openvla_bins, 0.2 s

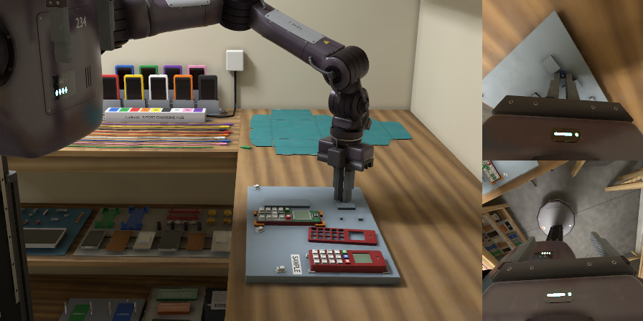R -222 -162 884, 0 95 32, -29 30 -91, 110. L 220 76 1336, -1 95 32, 75 22 -63, 11. Base. Camera 530, 0 -95 -32

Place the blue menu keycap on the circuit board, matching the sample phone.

128 128 128 128 128 128 255 128 128 128 128 128 128 18 128 128 128
